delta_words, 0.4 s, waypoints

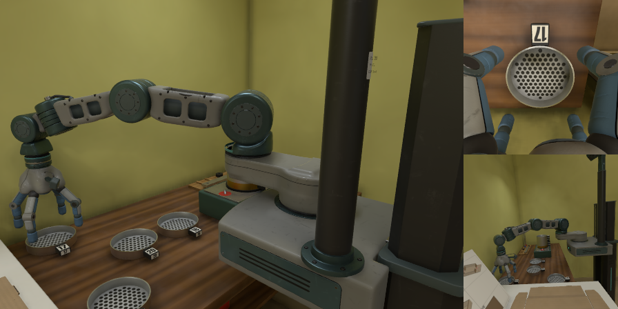R -498 407 807, 1 100 0, -100 1 -4, 138, tips 0 -79 157, 78 0 158, 0 79 158, -79 0 158. Base. Camera 478, 0 26 97, 100 0 0

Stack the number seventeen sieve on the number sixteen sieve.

R right 1 down 47 away 1 tipaway 0t500499500i501500500m500500500r499500500 B500500500
